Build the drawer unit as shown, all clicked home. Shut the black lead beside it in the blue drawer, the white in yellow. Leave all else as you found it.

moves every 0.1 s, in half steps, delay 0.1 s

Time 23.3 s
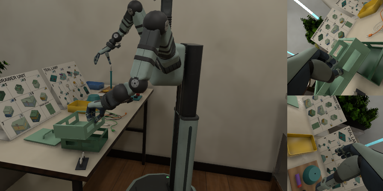C517 R435563637500600500405500470081t513490603i518589604m503590605r489590602e490475611 L456596465475596514584529454000t513467603i517456605m504459605r489461602e514500462

B503506516
hold
hold
hold
hold
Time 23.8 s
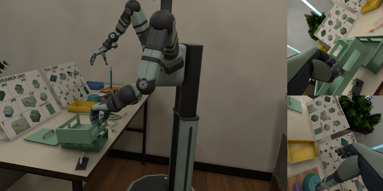C517 R432563631500600500406500466081t513490603i518589604m503590605r489590602e487475605 L460596460474596513586529458000t513467603i517456605m504459605r489461602e520500457

hold
L500498500500504500500
L497498504500508502500
L493500507502516502500
L490502510502522502500
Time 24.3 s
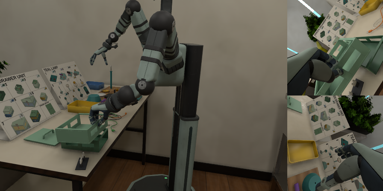C517 R432563631500600500406500466081t513490603i518589604m503590605r489590602e487475604 L459596460475596515583529453000t513467603i517456605m504459605r489461602e519501456

L486502510502528502500
L484502509502534502500
L482504511504538503500
L482506511504538503500
L482504511502538502500
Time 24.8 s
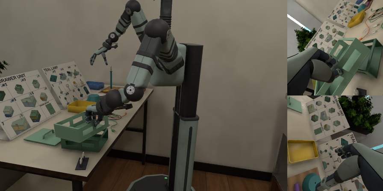C517 R432563631500600500406500466081t513490603i518589604m503590605r489590602e487475604 L455598462479595523567531433000t513467603i517456605m504459605r489461602e515507454

L481502513502538502500
L481504513504538503500
L481504513504538503500
L480504511504538503500
L480504513502538502500
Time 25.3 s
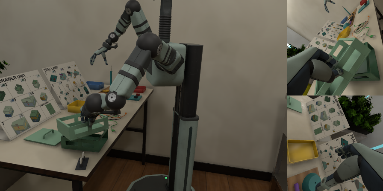C517 R432563631500600500406500466081t513490603i518589604m503590605r489590602e487475604 L449600465488594532536534413000t513467603i517456605m504459605r489461602e507522451

L481504513502538502500
L481504515504538503500
L481504513504538503500
L481504513502538502500
L479502515504538503500
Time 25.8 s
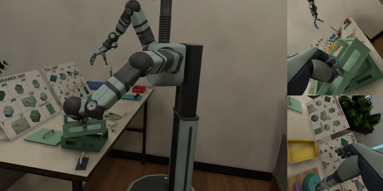C517 R432563631500600500406500466081t513490603i518589604m503590605r489590602e487475604 L445602468497593536507536407000t513467603i517456605m504459605r489461602e502535452

L479502515504538503500
L481502515504538503500
L481502515502536502500
L483500515502532500500
L488500512502526500500e456522543
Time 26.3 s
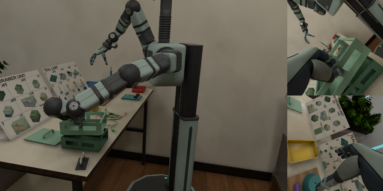C517 R432563631500600500406500466081t513490603i518589604m503590605r489590602e488475604 L439603471509592537473538412000t513467603i517456605m504459605r489461602e489549461

L492500509502518502500e468512531
L497498508502512502500e478508523
Lt497474486
L503496505500502500500
L504496503
